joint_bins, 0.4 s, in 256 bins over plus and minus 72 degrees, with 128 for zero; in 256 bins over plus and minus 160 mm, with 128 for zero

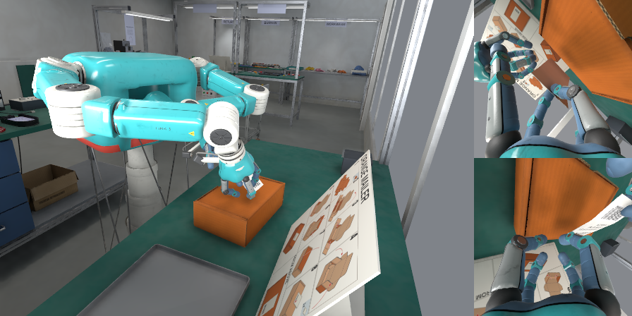R joints 81 37 -69 60 112 -73 -32, 583 -102 146, -5 50 -86, 41 80 44, 30, tips 0 -22 124, 22 0 123, 0 22 123, -22 0 123. L joints 79 18 -79 109 14 -99 104, 489 -33 172, 88 -8 -46, -47 -6 -88, 0, tips 0 4 122, 84 0 118, 0 -4 123, -81 0 120. Torso joints 411. Base. Camera 929 -616 475, -55 75 -37, 80 60 5

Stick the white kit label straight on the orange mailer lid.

128 128 128 128 128 128 128 60 128 128 128 128 128 128 128 128 128 128 128 128 128 126 120 127 116 126 133 1 128 128 128 128 128 128 128 128 128 128 128 128 127 128 128 128
